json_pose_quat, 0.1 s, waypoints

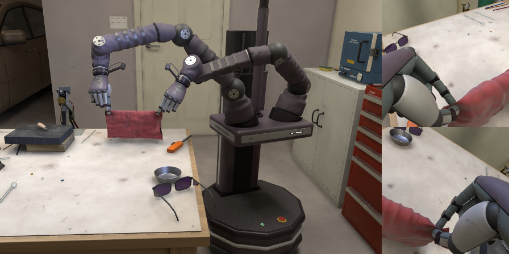R 86 -789 895, 4 12 -99, 93 -37 0, 0, tips 17 32 140, 17 47 141, 7 38 65, -9 37 57, -23 35 52. L 161 -595 891, -24 -44 -86, -87 49 0, 0, tips 15 -26 140, 16 -41 140, 7 -37 68, -9 -35 60, -22 -35 54. Camera 1421 -958 1276, -88 35 -32, 37 93 2
{"right": {"position": [0.086, -0.789, 0.895], "rotation": [0.038, -0.825, -0.562, -0.052], "gripper": 0.000, "thumb": [0.017, 0.032, 0.140], "index": [0.017, 0.047, 0.141], "middle": [0.007, 0.038, 0.065], "ring": [-0.009, 0.037, 0.057], "little": [-0.023, 0.035, 0.052]}, "left": {"position": [0.161, -0.595, 0.891], "rotation": [0.226, 0.488, -0.832, 0.135], "gripper": 0.000, "thumb": [0.015, -0.026, 0.140], "index": [0.016, -0.041, 0.140], "middle": [0.007, -0.037, 0.068], "ring": [-0.009, -0.035, 0.060], "little": [-0.022, -0.035, 0.054]}}

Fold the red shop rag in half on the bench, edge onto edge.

{"right": {"position": [0.087, -0.789, 0.895], "rotation": [0.040, -0.822, -0.566, -0.048], "gripper": 0.001, "thumb": [0.016, 0.047, 0.136], "index": [0.018, 0.033, 0.135], "middle": [0.007, 0.037, 0.066], "ring": [-0.009, 0.036, 0.058], "little": [-0.023, 0.035, 0.053]}, "left": {"position": [0.160, -0.595, 0.892], "gripper": 0.001, "thumb": [0.015, -0.033, 0.138], "index": [0.017, -0.036, 0.138], "middle": [0.007, -0.037, 0.069], "ring": [-0.009, -0.036, 0.059], "little": [-0.023, -0.035, 0.053]}}
